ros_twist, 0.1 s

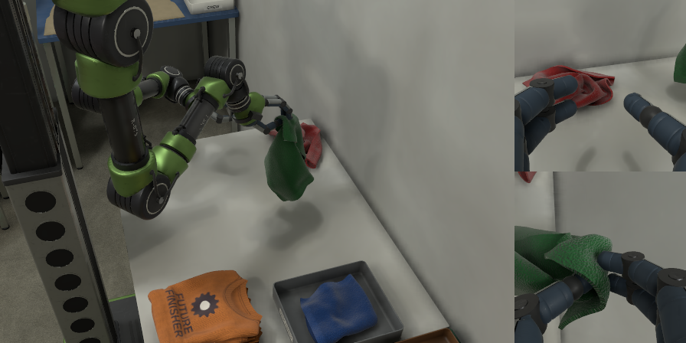R 492 18 307, 86 13 -50, 48 14 87, 0, tips 0 -7 141, 12 6 143, -12 10 145. L 429 269 171, 90 -36 -25, -37 -93 -1, 40, tips 0 29 145, 12 -28 147, -12 -28 147. Base. Camera 61 -1103 1152, 23 72 -65, 95 -30 0

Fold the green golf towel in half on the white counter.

right_twist: {linear: {x: -0.059, y: -0.061, z: 0.067}, angular: {x: -0.07, y: -0.13, z: -0.17}}
right_gripper: {position: 0.000}
right_thumb: {thumb_x: 0.000, thumb_y: 0.000, thumb_z: 0.000}
right_index: {index_x: 0.000, index_y: 0.000, index_z: 0.000}
right_middle: {middle_x: 0.000, middle_y: 0.000, middle_z: 0.000}
left_twist: {linear: {x: 0.000, y: 0.000, z: 0.000}, angular: {x: 0.00, y: 0.00, z: 0.00}}
left_gripper: {position: 0.040}
left_thumb: {thumb_x: 0.000, thumb_y: 0.000, thumb_z: 0.000}
left_index: {index_x: 0.000, index_y: 0.000, index_z: 0.000}
left_middle: {middle_x: 0.000, middle_y: 0.000, middle_z: 0.000}
cmd_vel: {linear: {x: 0.000, y: 0.000}, angular: {z: 0.00}}
